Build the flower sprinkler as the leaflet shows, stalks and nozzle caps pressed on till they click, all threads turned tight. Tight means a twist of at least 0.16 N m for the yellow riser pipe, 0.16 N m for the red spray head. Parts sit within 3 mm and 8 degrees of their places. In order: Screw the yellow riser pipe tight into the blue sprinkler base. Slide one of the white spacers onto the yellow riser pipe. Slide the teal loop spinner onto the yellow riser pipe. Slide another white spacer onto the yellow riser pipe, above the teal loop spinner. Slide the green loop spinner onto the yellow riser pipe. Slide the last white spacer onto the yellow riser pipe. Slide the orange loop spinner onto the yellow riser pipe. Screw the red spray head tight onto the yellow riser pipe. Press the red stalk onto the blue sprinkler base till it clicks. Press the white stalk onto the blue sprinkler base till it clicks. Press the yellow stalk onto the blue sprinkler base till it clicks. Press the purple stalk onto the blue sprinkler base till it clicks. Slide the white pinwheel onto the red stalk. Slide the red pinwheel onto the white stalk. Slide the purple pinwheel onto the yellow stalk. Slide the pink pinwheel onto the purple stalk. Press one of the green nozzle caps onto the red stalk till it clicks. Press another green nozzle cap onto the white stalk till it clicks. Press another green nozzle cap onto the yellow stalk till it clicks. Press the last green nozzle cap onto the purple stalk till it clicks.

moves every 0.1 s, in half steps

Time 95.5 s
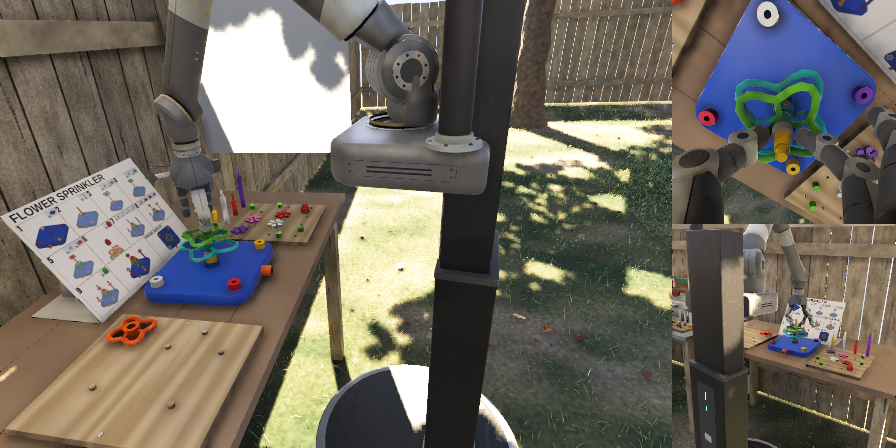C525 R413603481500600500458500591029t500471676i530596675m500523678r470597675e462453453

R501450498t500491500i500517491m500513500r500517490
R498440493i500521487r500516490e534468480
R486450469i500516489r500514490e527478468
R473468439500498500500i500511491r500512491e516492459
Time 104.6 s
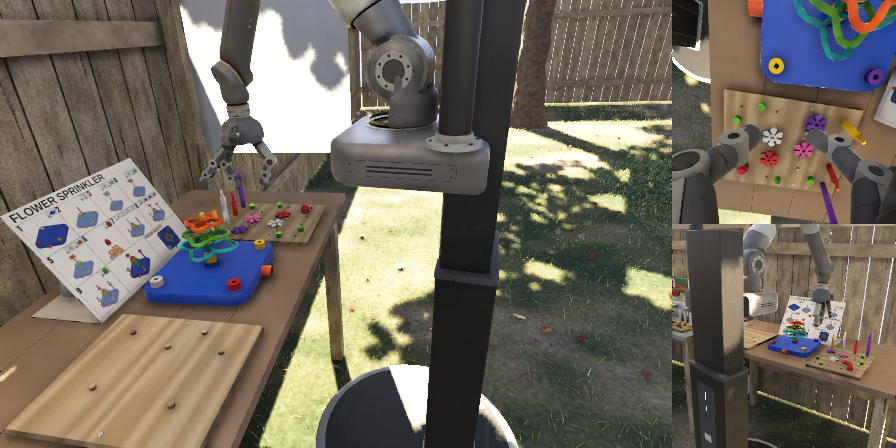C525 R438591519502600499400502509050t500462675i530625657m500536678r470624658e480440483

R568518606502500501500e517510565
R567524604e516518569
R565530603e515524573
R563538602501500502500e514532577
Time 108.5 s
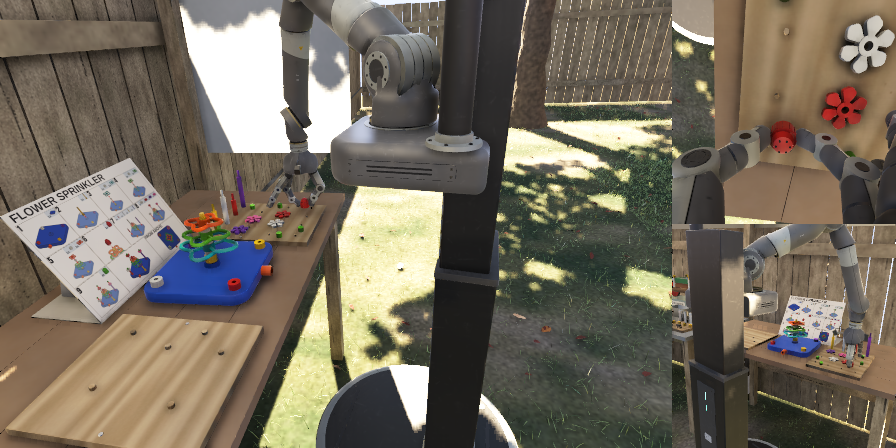C525 R470626568500600500400500507023t500475675i530610669m500521677r470609669e486468528

R481404472500474500500i500492505r500492505
R472404457500462500500i500492505r500492505
R465412445498452499500r500492504e513432437
R459426437498444499500e511444439
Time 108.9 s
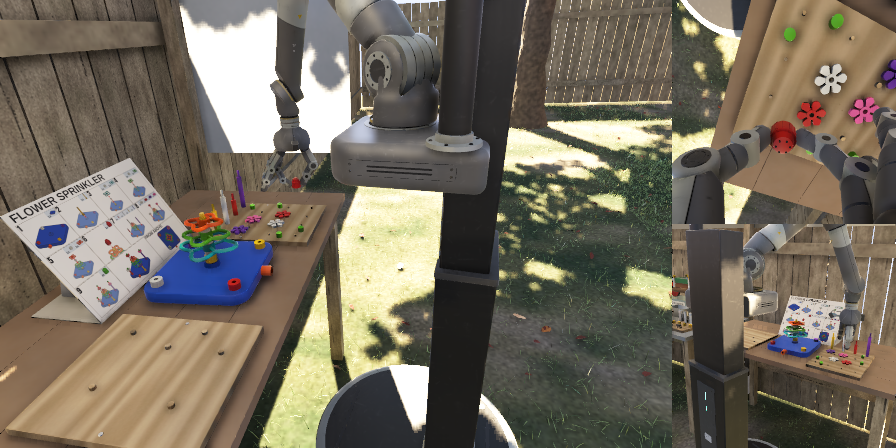C525 R464605559499600500402500479023t500475675i530601674m500521677r470600674e490451516

R456440434498438499500e511454447
R457448432498436499500r500497501
R456456428498436499500
R454464427500434500500
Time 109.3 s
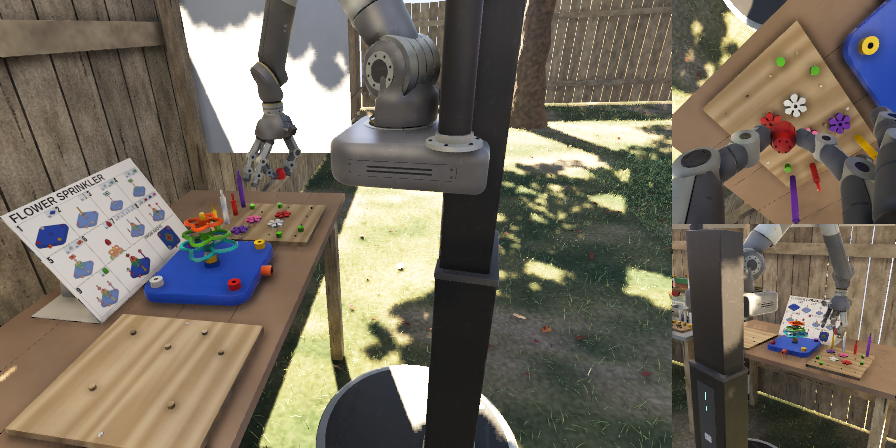C525 R454593544499600500423499436023t500475675i530599675m500521677r470595676e493442504

R452468427500432500500
R452472427498432499500
R452476427498432499500
R452480425498432499500
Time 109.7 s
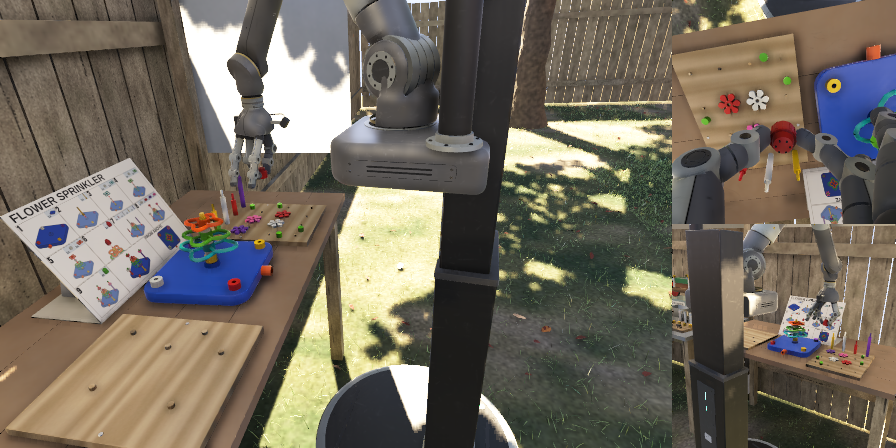C525 R445587530500600500461500408023t500475675i530599675m500521677r470595676e494438498

R452484425498432499500
R452488425498432499500
R450490426498432501500
R452494425498432501500
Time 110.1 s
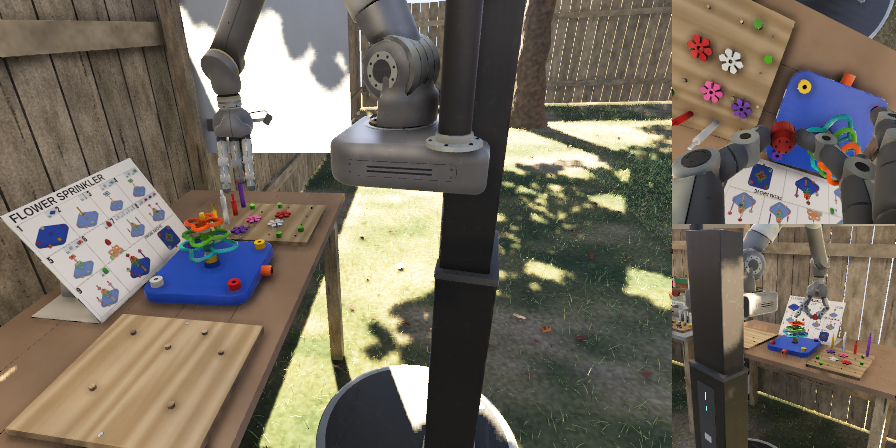C525 R434584513501600499514499401023t500475675i530599675m500521677r470595676e492437494

R452498425500430500500
R452500425500430500500
R450504424498432501500
R452508425498434501500
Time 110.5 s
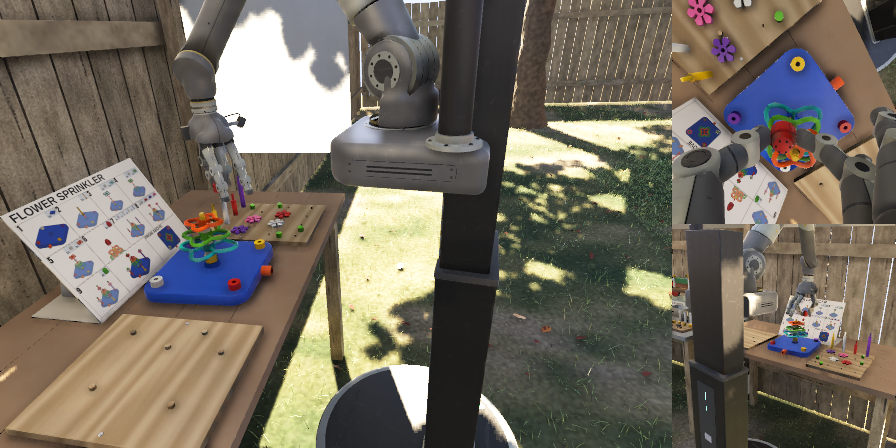C525 R422584494501600499568498427023t500475675i530599675m500521677r470595676e486440493

R458514434500438500500
R464520442500448500500
R475522462498466501500
R488520482499482502500
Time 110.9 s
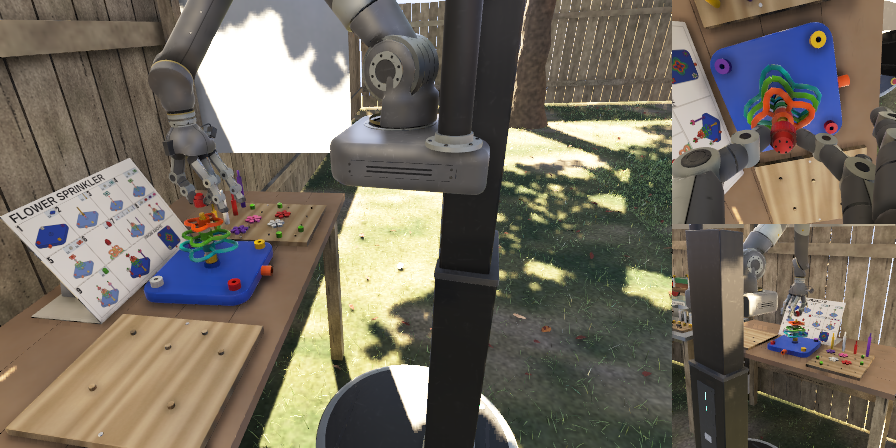C525 R414588481502600499591498458023t500475675i530599675m500521677r470595676e478445492

R496510493
hold
hold
R501500502
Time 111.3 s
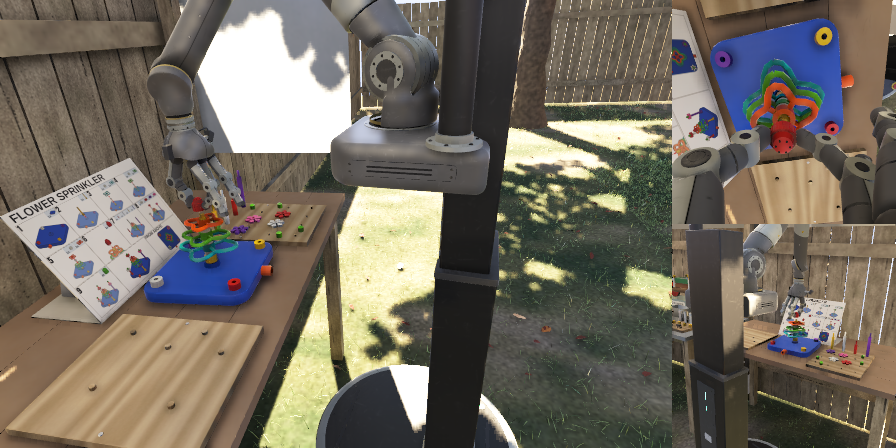C525 R414589480501600499592499461023t500475675i530599675m500521677r470595676e477446492

hold
hold
hold
R501500502
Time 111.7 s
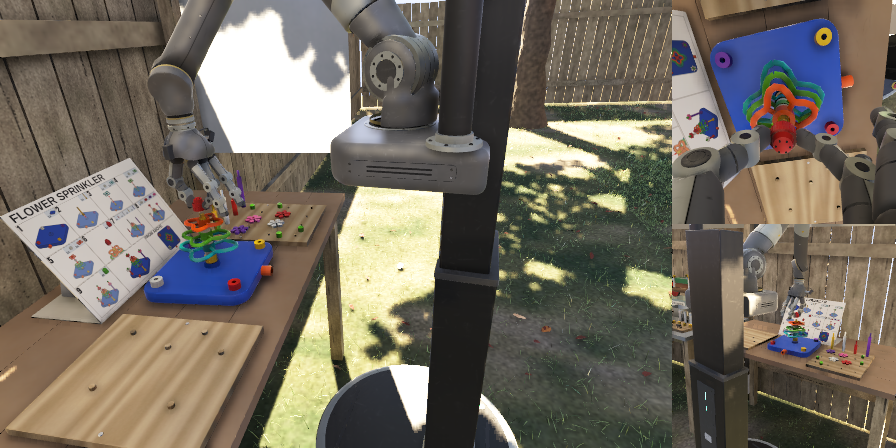C525 R414589480501600499592499461023t500475675i530599675m500521677r470595676e477446492

hold
R500500500
hold
hold
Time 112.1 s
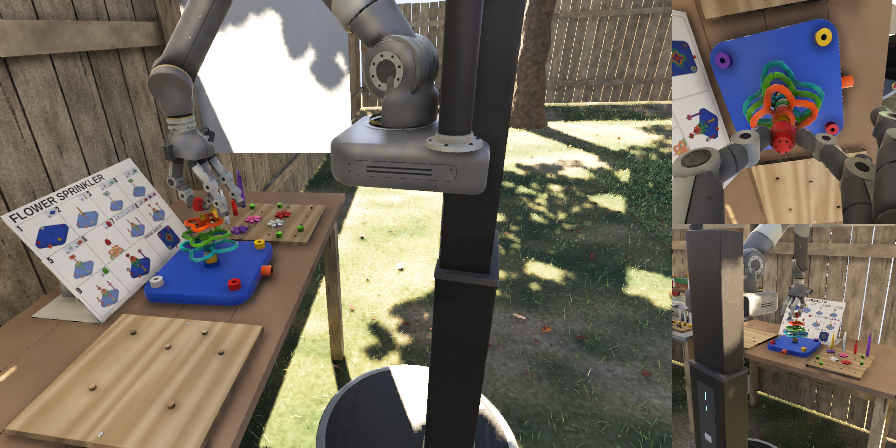C525 R414589481501600499592499461023t500475675i530599675m500521677r470595676e477446492

hold
R501502502498498501500
R501504502
R502506501
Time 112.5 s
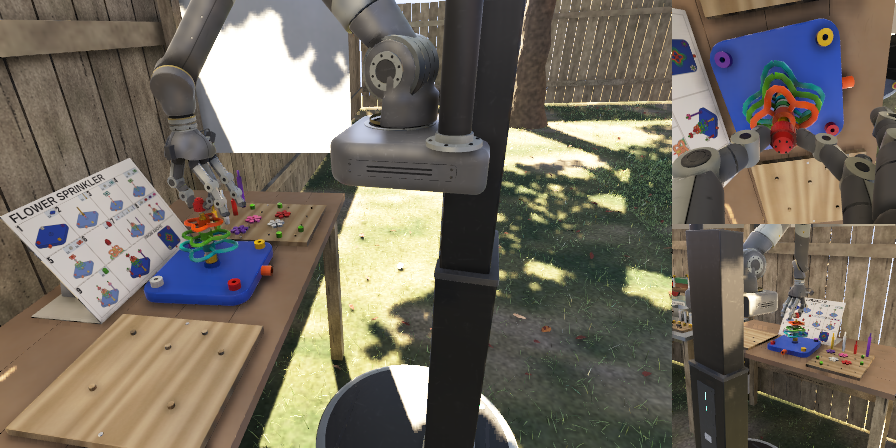C525 R414590481500600498592499462023t500475675i530599675m500521677r470595676e477446493

R501508498
R500510500
R500510500
R502510501
